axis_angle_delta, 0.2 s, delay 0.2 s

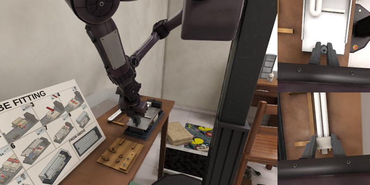R 449 -17 37, 0 43 -91, 100 -1 0, 31. L 284 143 75, 0 -38 -93, -100 0 0, 12. Base. Camera 24 727 454, 37 -86 -35, -91 -40 2

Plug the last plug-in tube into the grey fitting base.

right position: -4.0 -0.8 6.2; gripper: 2.1
left position: 0.0 0.0 0.0; gripper: 0.0
base: 0.0 0.0 0.0
